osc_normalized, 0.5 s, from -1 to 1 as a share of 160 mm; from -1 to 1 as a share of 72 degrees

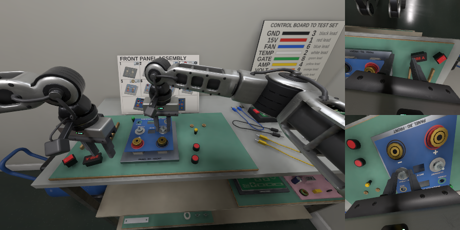R 448 18 74, 1 0 -100, 5 100 0, 30. L 344 195 79, 0 0 -100, 16 99 0, 44. Base. Camera 127 -4 376, 80 -4 -60, -4 -100 0

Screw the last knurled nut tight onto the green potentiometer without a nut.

[0.001, -0.002, 0.001, 0.004, 0.000, -0.160, 0.80, 0.000, 0.000, 0.000, 0.000, 0.000, 0.000, 0.21, 0.000, 0.000, 0.000]
